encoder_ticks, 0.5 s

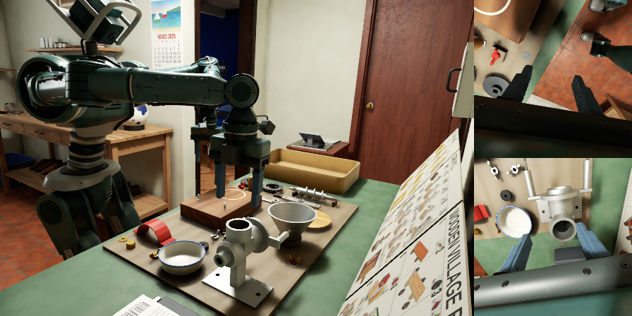R joints 98 38 -103 46 -80 90 -65, 601 -392 205, -2 0 -100, 95 -32 -1, 70. L joints 106 28 -116 111 -83 69 -18, 398 88 135, 0 1 -100, -99 11 0, 62. Torso joints 469. Base. Camera 707 -976 450, -18 95 -27, 98 19 3
3164,2484,879,2567,1137,3070,1308,70,3249,2364,731,3313,1102,2828,1849,62,469,0,0,2048

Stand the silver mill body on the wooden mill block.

3119,2444,880,2468,1136,3037,1309,70,3249,2364,731,3312,1103,2828,1848,63,469,0,0,2048
